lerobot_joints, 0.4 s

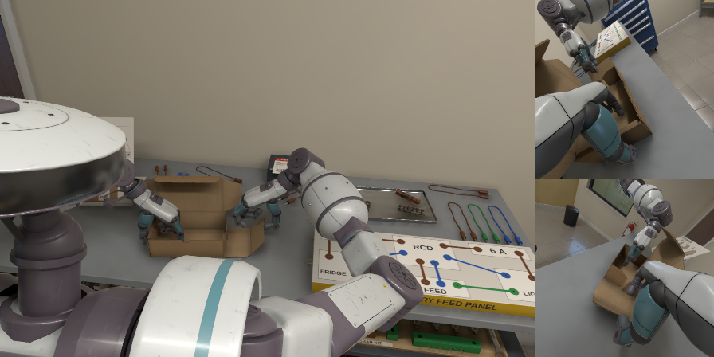R joints 78 34 -50 75 98 -82 -69, 770 -142 916, -1 12 -99, -13 98 12, 29, tips 24 24 134, 24 94 137, 9 55 93. L joints 91 46 -80 95 96 -58 -41, 704 127 885, 0 6 -100, -15 99 6, 49, tips 21 -11 153, 21 -106 154, 9 -54 93. Torso joints 482. Base. Camera -223 -279 1711, 85 9 -53, 12 -99 3
{"right_j1.pos": 77.8, "right_j2.pos": 34.5, "right_j3.pos": -49.7, "right_j4.pos": 75.3, "right_j5.pos": 98.4, "right_j6.pos": -82.5, "right_j7.pos": -68.9, "right_grip.pos": 25, "right_thumb_x.pos": 23.6, "right_thumb_y.pos": 24.4, "right_thumb_z.pos": 134.0, "right_index_x.pos": 24.0, "right_index_y.pos": 93.6, "right_index_z.pos": 137.1, "right_middle_x.pos": 8.6, "right_middle_y.pos": 54.6, "right_middle_z.pos": 93.1, "left_j1.pos": 90.7, "left_j2.pos": 46.4, "left_j3.pos": -80.0, "left_j4.pos": 95.0, "left_j5.pos": 95.6, "left_j6.pos": -57.8, "left_j7.pos": -40.6, "left_grip.pos": 41, "left_thumb_x.pos": 21.2, "left_thumb_y.pos": -10.8, "left_thumb_z.pos": 153.4, "left_index_x.pos": 21.2, "left_index_y.pos": -105.9, "left_index_z.pos": 154.2, "left_middle_x.pos": 8.6, "left_middle_y.pos": -53.9, "left_middle_z.pos": 92.8, "t1.pos": 481.5, "forward.pos": 0.0, "left.pos": 0.0, "turn_left.pos": 0.0}

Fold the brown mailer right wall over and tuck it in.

{"right_j1.pos": 74.8, "right_j2.pos": 34.3, "right_j3.pos": -45.7, "right_j4.pos": 68.7, "right_j5.pos": 104.0, "right_j6.pos": -83.5, "right_j7.pos": -77.6, "right_grip.pos": 25, "right_thumb_x.pos": 24.5, "right_thumb_y.pos": 23.1, "right_thumb_z.pos": 135.8, "right_index_x.pos": 24.0, "right_index_y.pos": 93.6, "right_index_z.pos": 137.2, "right_middle_x.pos": 8.7, "right_middle_y.pos": 54.4, "right_middle_z.pos": 93.8, "left_j1.pos": 91.0, "left_j2.pos": 45.3, "left_j3.pos": -81.4, "left_j4.pos": 94.1, "left_j5.pos": 93.7, "left_j6.pos": -58.7, "left_j7.pos": -39.3, "left_grip.pos": 46, "left_thumb_x.pos": 21.3, "left_thumb_y.pos": -10.9, "left_thumb_z.pos": 153.3, "left_index_x.pos": 20.6, "left_index_y.pos": -118.1, "left_index_z.pos": 153.3, "left_middle_x.pos": 8.6, "left_middle_y.pos": -53.8, "left_middle_z.pos": 92.8, "t1.pos": 480.6, "forward.pos": 0.0, "left.pos": -0.1, "turn_left.pos": 0.0}
